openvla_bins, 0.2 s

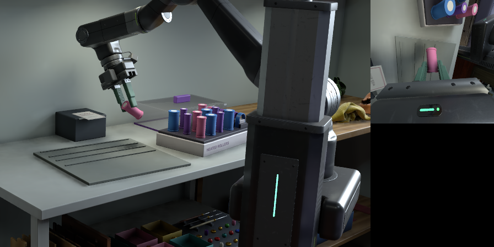R -167 -53 1814, 35 93 -11, 72 -34 -60, 27. Base. Camera 514, 6 -97 -23

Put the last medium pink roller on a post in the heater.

152 115 141 108 129 148 1 128 128 128
